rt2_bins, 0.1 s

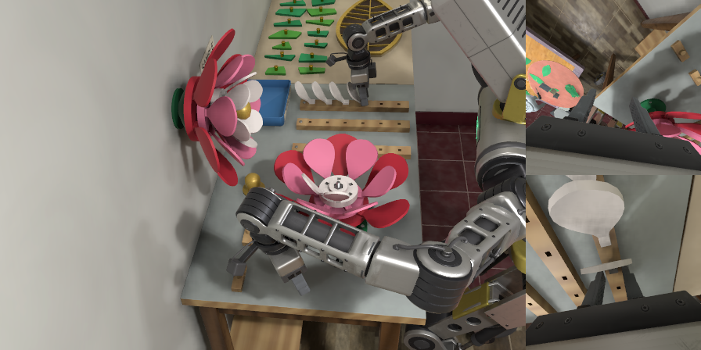R 410 -391 40, -15 -2 -99, 13 -99 0, 31. L 415 407 212, -19 -14 -97, 61 -79 0, 60. Base. Camera 209 1012 1086, 27 -67 -69, -95 -28 -10

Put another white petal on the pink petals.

0 128 128 127 128 128 128 184 128 128 128 128 128 128 116 128 128 128
